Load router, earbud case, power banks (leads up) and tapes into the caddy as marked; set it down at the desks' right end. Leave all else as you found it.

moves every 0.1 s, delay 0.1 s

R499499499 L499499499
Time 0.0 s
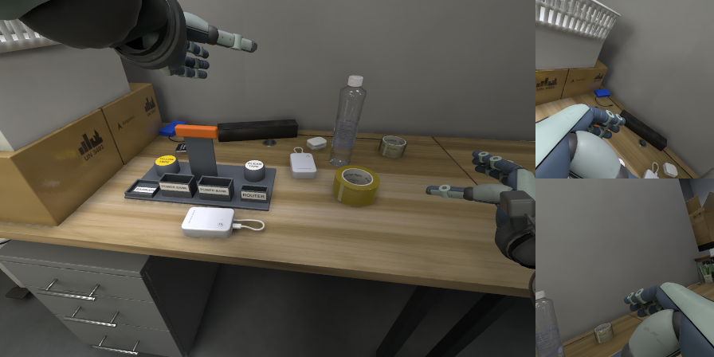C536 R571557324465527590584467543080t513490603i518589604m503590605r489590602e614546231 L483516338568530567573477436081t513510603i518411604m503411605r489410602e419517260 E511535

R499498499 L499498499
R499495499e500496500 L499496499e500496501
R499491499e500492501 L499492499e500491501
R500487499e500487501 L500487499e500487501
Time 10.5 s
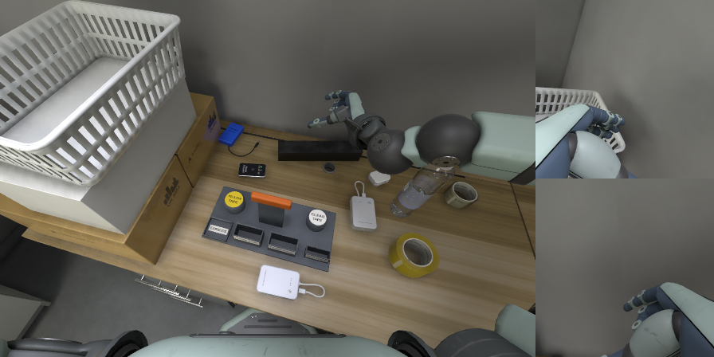C557 R525597352433557548547483586049t513497605i513580605m505536562r491533555e603552280 L462508336554530578584477451081t513510603i518411604m503411605r489410602e414508247 E500556

R473547511493491495500e477516528
R473547512494491495500e475516527
R473547512494492494500m500500499e472519527
R473547512494492494500
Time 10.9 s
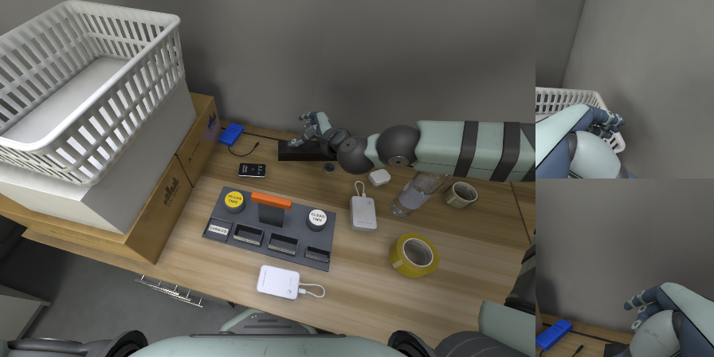C557 R514618357433567533534489593049t513497604i513582606m505537563r491533555e593559291 L462508336554530578584477451081t513510603i518411604m503411605r489410602e414508247 E500556

R473547512494491494500
R474548511494491494500
R475548510494490493500
R476547509494490492500
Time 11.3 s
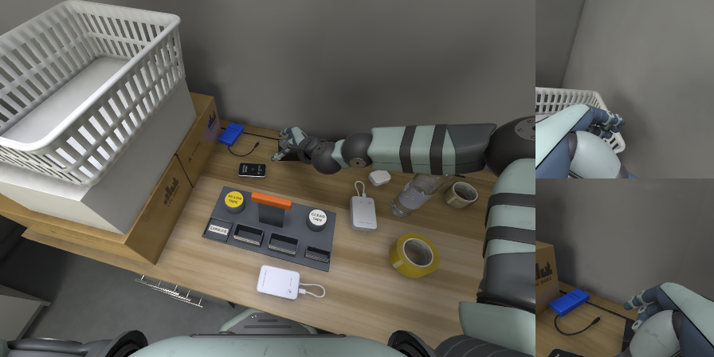C557 R503638361436575518521495598049t513497604i513582606m505537562r491533555e579567300 L462508336554530578584477451081t513510603i518411604m503411605r489410602e414508247 E500556

R479544508495490492500
R485533505496493494500
R491521503498496497500
R496510501
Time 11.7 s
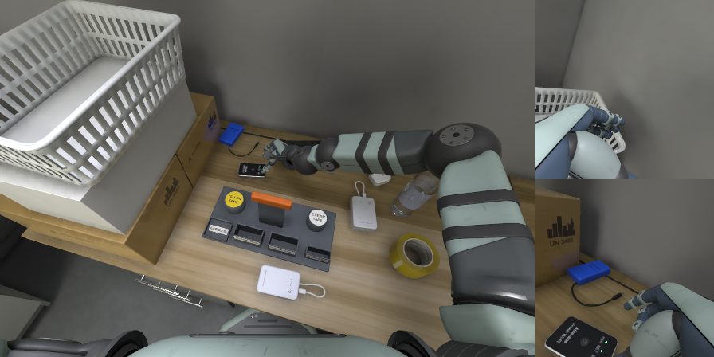C557 R495655364443582505509500600049t513497604i513582606m505537562r491533555e568574304 L462508336554530578584477451081t513510603i518411604m503411605r489410602e415508246 E500556

hold
R501499499500500500500
hold
hold
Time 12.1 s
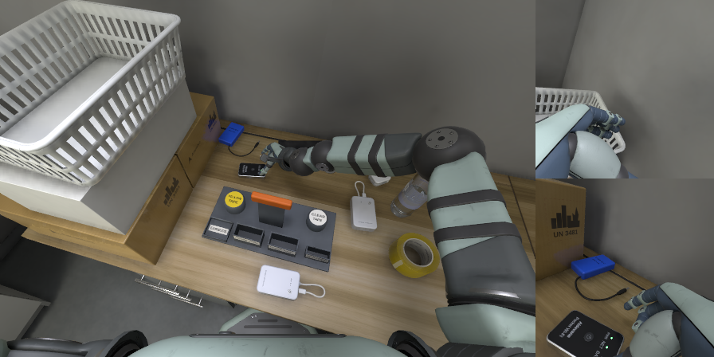C557 R495656364443582504508500600049t513497604i513582606m505537562r491533555e567575304 L462508336554530578584477451081t513510603i518411604m503411605r489410602e414508247 E500556

hold
hold
hold
R501498498
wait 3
R499506499
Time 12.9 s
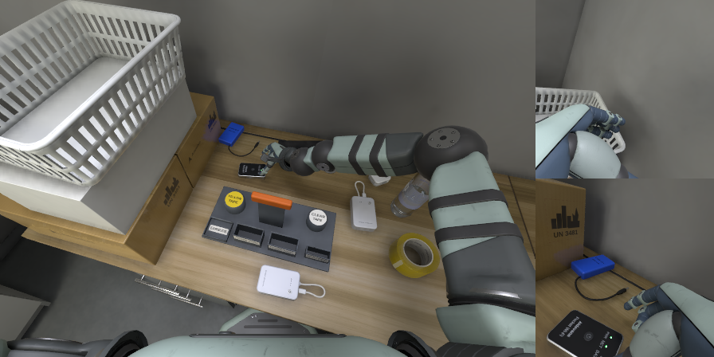C557 R495656364443582504508500600049t513497604i513582606m505537562r491533555e567575304 L462508336554530578584477451081t513510603i518411604m503411605r489410602e414508247 E500556

R497513499
R495519499500499500500
R495519499
R496516499
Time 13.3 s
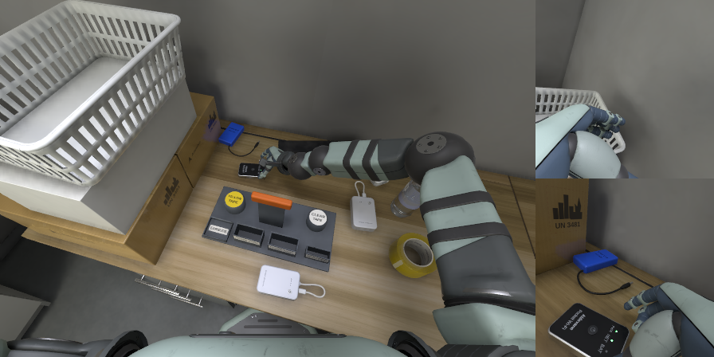C557 R493663364443582504507500600049t513497604i513582606m505537562r491533555e564580305 L462508336554530578584477451081t513510603i518411604m503411605r489410602e414508247 E500556

R497512499
R498508499
R499505499
hold
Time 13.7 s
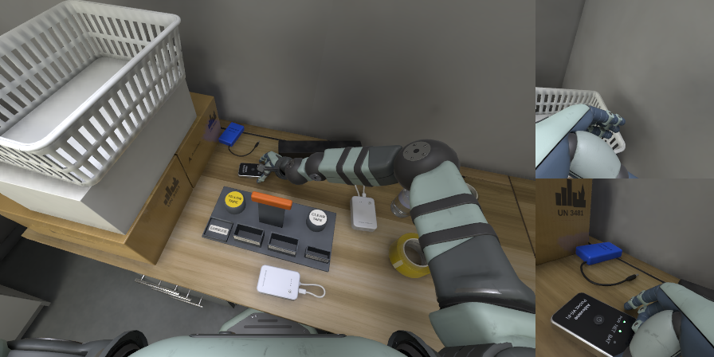C557 R492667364443582504507500600049t513497604i513582606m505537562r491533555e562583305 L462508336554530578584477451081t513510603i518411604m503411605r489410602e414508247 E500556

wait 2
Rt500504500i500497500
Rt500508500i500494500
Rt500511500i500491500
Rt500511500i500490500
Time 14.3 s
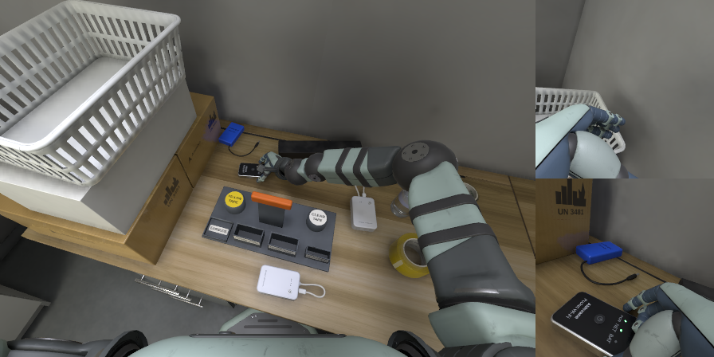C557 R492667364443582504507500600040t513504604i513576606m505537562r491533555e562583305 L462508336554530578584477451081t513510603i518411604m503411605r489410602e414508247 E500556

Rt500504500i500491500
Rt500503500i500497500
Rt500504500i500497500
Rt501512499i501491499m500500497r500501498
Rt501518498i501484498r500500497
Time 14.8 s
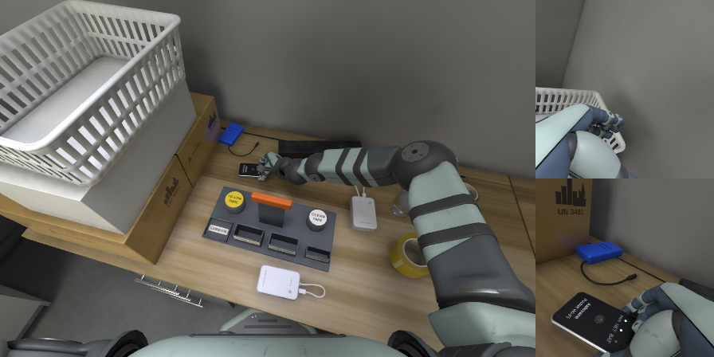C557 R492667364443582504507500600032t513509604i513571605m505537561r491534554e562583305 L462508336554530578584477451081t513510603i518411604m503411605r489410602e414508247 E500556

hold
R500498499t501519498i501482498m500500497r500500498
R500497499r500500498e503504499
R500494499m500500497r500500498e504501499
R501492499i502482498m500500497r500500498e502496500
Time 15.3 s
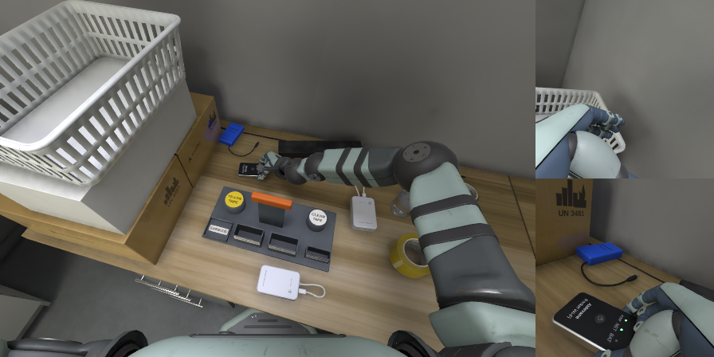C557 R492667364443582504507500600031t513510605i512571605m505537557r491534551e563584304 L462508336554530578584477451081t513510603i518411604m503411605r489410602e414508247 E500556

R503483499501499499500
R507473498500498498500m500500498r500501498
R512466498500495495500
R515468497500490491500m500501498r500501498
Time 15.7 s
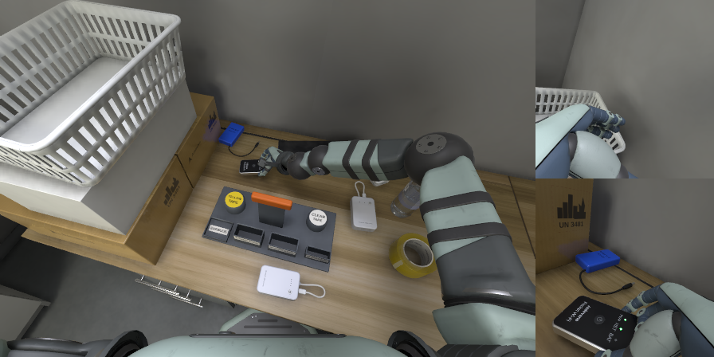C557 R494657363446584502503500600031t512510605i513571605m505537554r491534549e567575304 L462508336555530578584477451081t513510603i518411604m503411605r489410602e414508247 E500556

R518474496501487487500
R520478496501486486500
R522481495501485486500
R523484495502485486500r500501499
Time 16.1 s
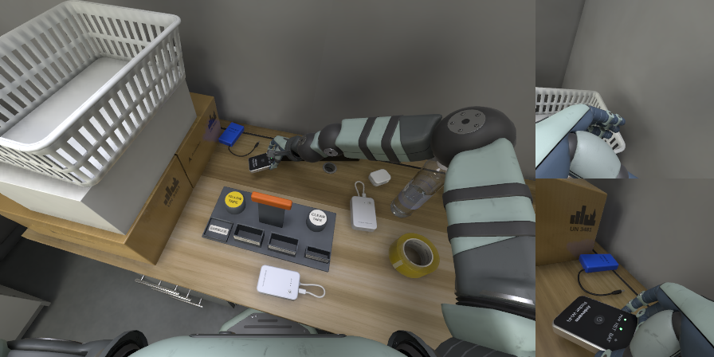C557 R503648362463593494484500599032t512510605i513571605m505538553r491535548e569562303 L462508336555530578584477451081t513510603i518411604m503411605r489410602e414508247 E500556

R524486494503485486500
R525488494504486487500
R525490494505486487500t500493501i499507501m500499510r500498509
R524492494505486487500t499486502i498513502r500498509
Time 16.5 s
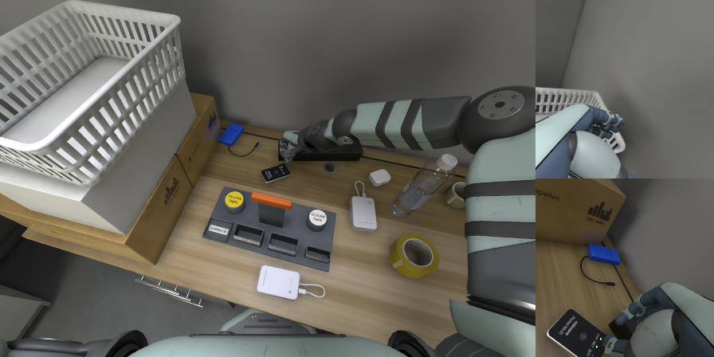C557 R514644360483598494464499593008t514525603i514555604m505537554r491535548e572553300 L462508336554530578584477451081t513510603i518411604m503411605r489410602e414508247 E500556

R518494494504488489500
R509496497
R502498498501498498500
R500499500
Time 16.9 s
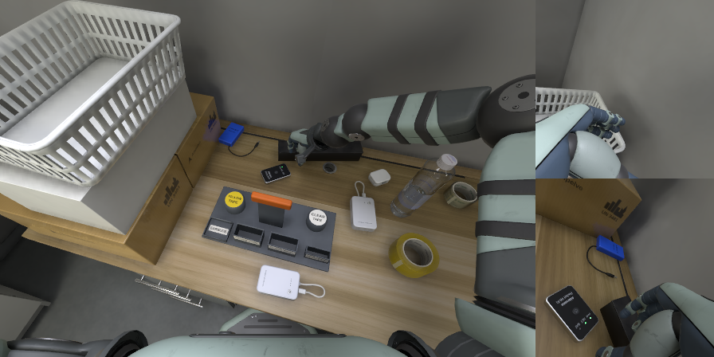C557 R519642359493600496454500589027t513512605i512567606m505537563r491534556e573550299 L462508336554530578584477451081t513510603i518411604m503411605r489410602e414508247 E500556

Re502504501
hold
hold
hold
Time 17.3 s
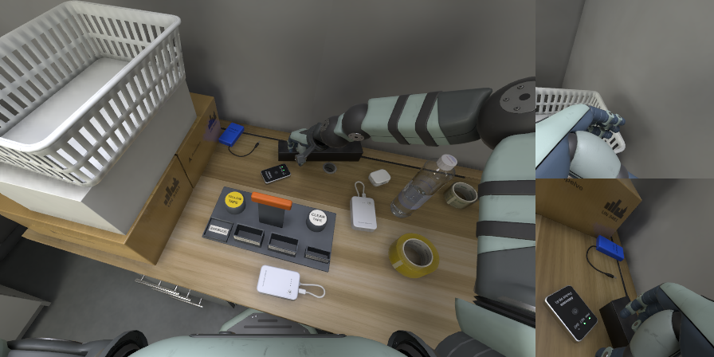C557 R519642359493600497453500589027t512512605i512567606m505537563r491534556e573551299 L462508336554530578584477451081t513510603i518411604m503411605r489410602e414508247 E500556

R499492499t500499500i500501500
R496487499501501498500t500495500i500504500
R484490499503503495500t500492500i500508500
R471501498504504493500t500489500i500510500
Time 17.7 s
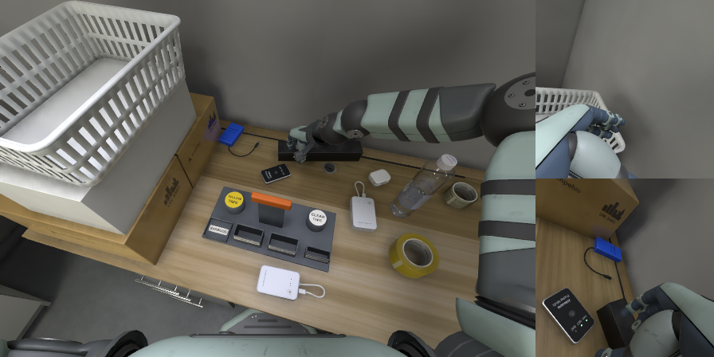C557 R516639359496600498455500589032t512508605i512570606m505537563r491534556e570548299 L462508336554530578584477451081t513510603i518411604m503411605r489410602e414508247 E500556

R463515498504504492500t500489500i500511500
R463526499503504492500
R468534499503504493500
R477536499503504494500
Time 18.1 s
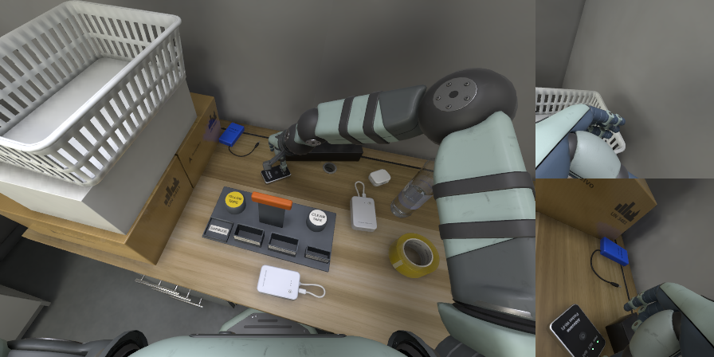C557 R503649359507600503460500592049t512498605i512581606m505537563r491534556e552553303 L462508336554530578584477451081t513510603i518411604m503411605r489410602e415508247 E500556

R489530499502503496500
R497520499501501498500
R501510499
hold
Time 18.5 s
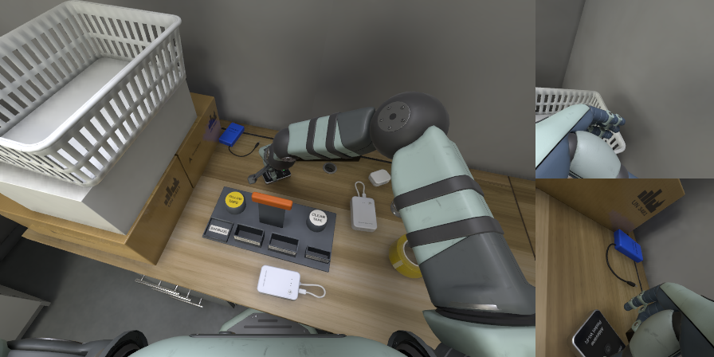C557 R499658359511599504463500593049t512497605i512581606m505537563r491534556e545561305 L462508336554530578584477451081t513510603i518411604m503411605r489410602e414508247 E500556

hold
hold
R500504499
R500509500
R500513499
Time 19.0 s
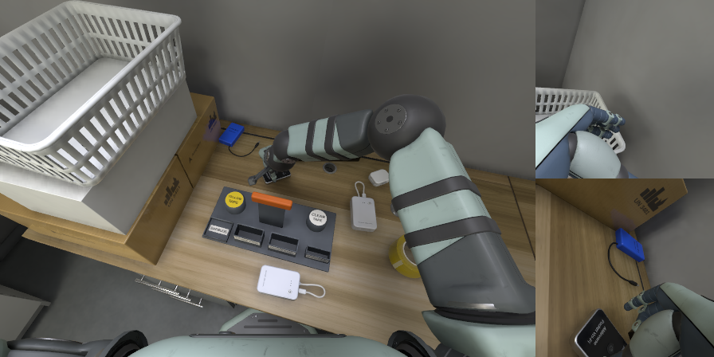C557 R499660359511599504462500593049t512497605i512581606m505537563r491534556e544562305 L462508336555530578584477451081t513510603i518411604m503411605r489410602e414508247 E500556

R501513500501499500500
R502513499
R502511500
R501508499
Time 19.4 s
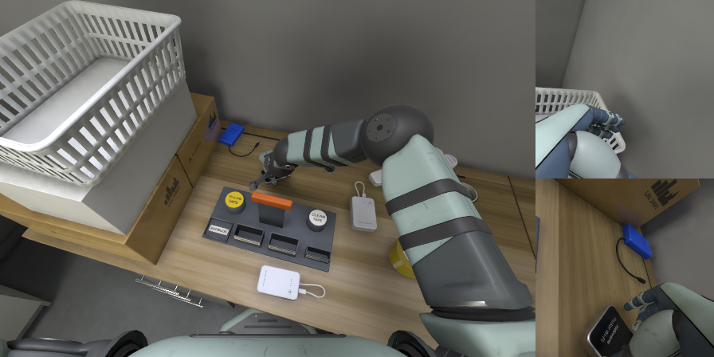C557 R500666359511599505462500592049t512497605i512581606m505537563r491534556e543566305 L462508336555530578584477451081t513510603i518411604m503411605r489410602e414508247 E500556

R501505499
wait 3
Rt500502500i500498500
Rt500505500i500494500
Rt500508500i500491500
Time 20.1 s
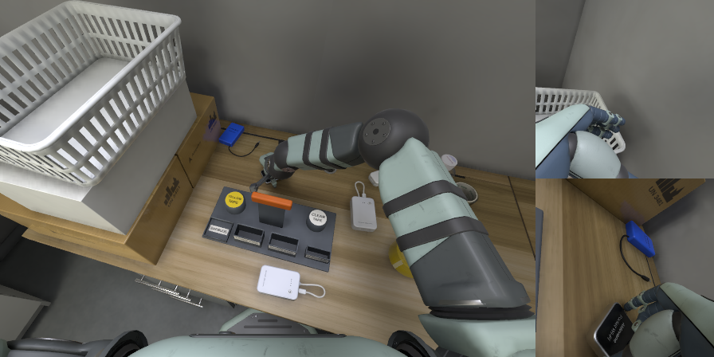C557 R500667359511599505462500592046t513499605i512579606m505537563r491534556e543568305 L462508336555530578584477451081t513510603i518411604m503411605r489410602e414508247 E500556

Rt500510500i500490500
Rt500509500i500491500
Rt500499500i501500500
Rt500504500i501495500m500500498r500500499
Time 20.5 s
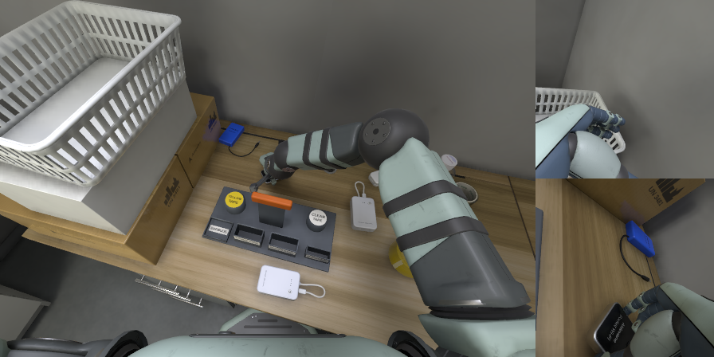C557 R500667359511599505462500592035t512506605i512571606m505537563r491534556e543568305 L462508336555530578584477451081t513510603i518411604m503411605r489410602e414508247 E500556

Rt500511499i501488499m500500497r500500497
Rt501516498i501484498
Rt501515499m500500497
Rt501518498i501482497m500500497r500500498
R500497499r500500498
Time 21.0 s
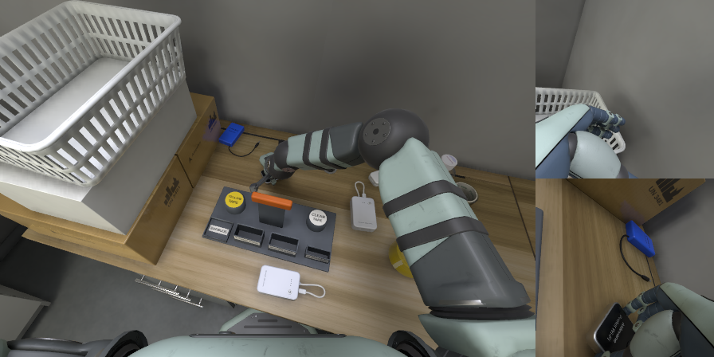C557 R500667359511599505462500592033t512507605i513569605m505537559r491534553e543568305 L462508336555530578584477451081t513510603i518411604m503411605r489410602e414508247 E500556

R500494499m500500497r500500498
R500491499t501519498r500500498e504497500
R502484498500501500500
R505473498499502501500m500500498r500501498
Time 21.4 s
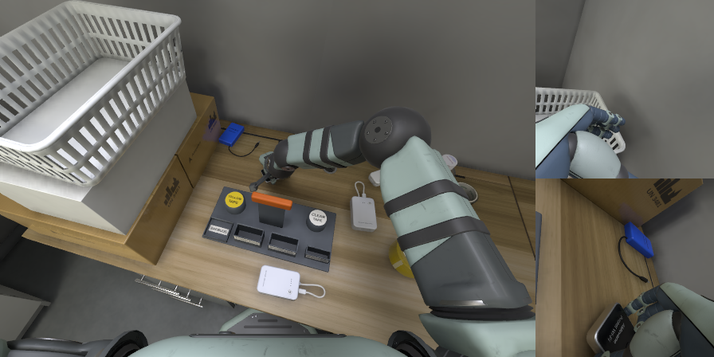C557 R499665359511599505462500592032t512507605i512568605m505537556r491534550e545565305 L462508336555530578584477451081t513510603i518411604m503411605r489410602e414508247 E500556

R507468497499505504500
R509470495498510508500
R511475494497513512500m500501498r500501498
R513479494496514513500
